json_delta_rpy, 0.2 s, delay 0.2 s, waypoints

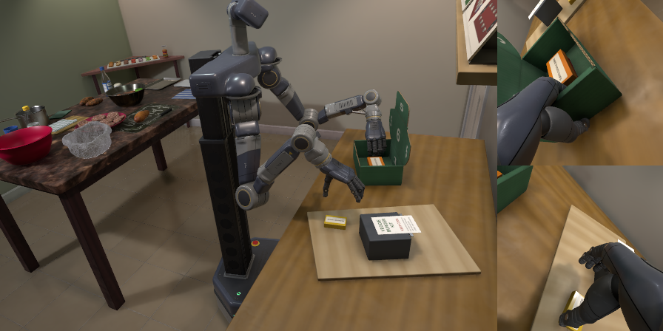R 407 -323 96, 0 0 -100, 100 0 0, 86, tips 15 -4 125, 21 97 125, 4 97 125, -12 98 122, -27 98 105. L 523 113 17, 5 -4 -100, -3 100 -4, 6, tips 16 -41 124, 21 -62 125, 4 -62 125, -13 -62 121, -28 -63 109. Base. Camera 417 -1291 752, -27 83 -48, 96 24 -11

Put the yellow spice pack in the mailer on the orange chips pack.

{"right": {"position": {"x": -18.3, "y": -50.0, "z": -8.0}, "rotation": {"roll": -0.1, "pitch": 0.1, "yaw": -1.5}, "thumb": {"thumb_x": 0.1, "thumb_y": 0.0, "thumb_z": 0.0}, "index": {"index_x": 0.0, "index_y": 0.2, "index_z": 0.0}, "middle": {"middle_x": 0.0, "middle_y": 0.2, "middle_z": 0.0}, "ring": {"ring_x": 0.1, "ring_y": -0.3, "ring_z": -0.2}, "little": {"little_x": 0.0, "little_y": 0.1, "little_z": 0.0}}, "left": {"position": {"x": -0.2, "y": 0.5, "z": -5.0}, "rotation": {"roll": 0.4, "pitch": 0.0, "yaw": 0.0}, "grip": 0.00, "thumb": {"thumb_x": 0.7, "thumb_y": -4.4, "thumb_z": -1.1}, "index": {"index_x": 0.0, "index_y": 1.7, "index_z": -0.1}, "middle": {"middle_x": 0.2, "middle_y": 0.9, "middle_z": -0.4}, "ring": {"ring_x": 0.3, "ring_y": 0.9, "ring_z": 0.1}, "little": {"little_x": 0.2, "little_y": -0.7, "little_z": -0.4}}}
